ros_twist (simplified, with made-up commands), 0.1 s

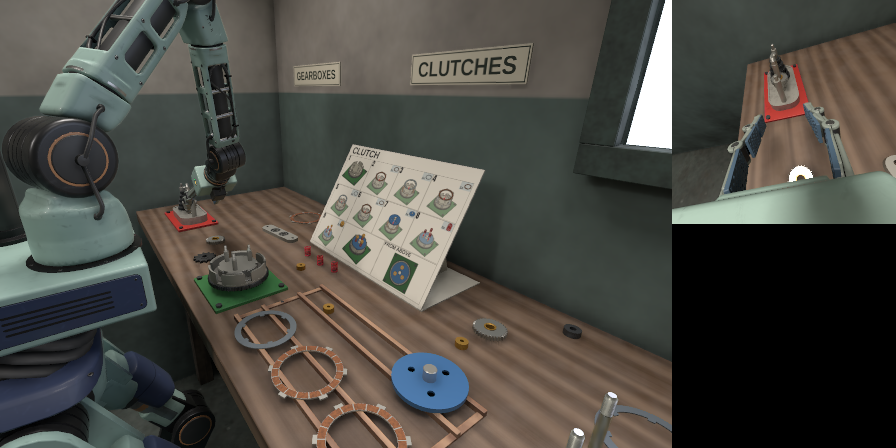R 309 426 107, -5 82 -57, 100 6 0, 69. Base. Camera 64 -641 417, 52 78 -35, 83 -56 0

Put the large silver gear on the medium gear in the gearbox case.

twist: {linear: {x: 0.020, y: -0.221, z: -0.066}, angular: {x: -0.08, y: 0.00, z: 0.15}}
gripper: {position: 0.069}
cmd_vel: {linear: {x: 0.000, y: 0.000}, angular: {z: 0.00}}
